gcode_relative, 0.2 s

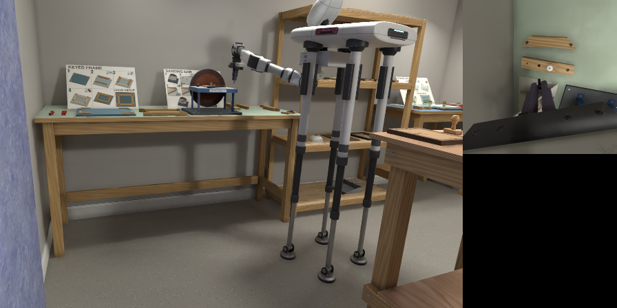R 898 49 1037, 13 0 -99, -99 -11 -13, 8. Base. Camera -1113 1621 1111, 76 -60 -25, -61 -79 5

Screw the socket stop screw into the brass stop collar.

G91 G1 X-18.8 Y7.0 Z12.4 A-2.2 B0.7 C15.6 S0.0
